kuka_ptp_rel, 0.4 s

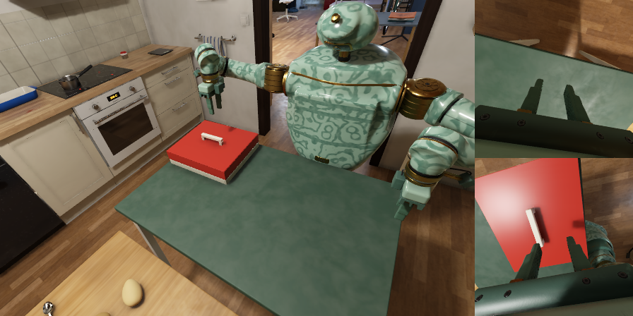R joints 113 105 -72 133 -134 151 58, 264 -438 216, 1 -1 -100, -100 -3 -1, 44. L joints 87 64 -67 127 139 -128 19, 396 274 134, 0 -1 -100, 100 2 0, 37. Torso joints 282. Base. Camera 932 166 681, -61 -47 -64, -54 83 -10

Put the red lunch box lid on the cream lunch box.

END
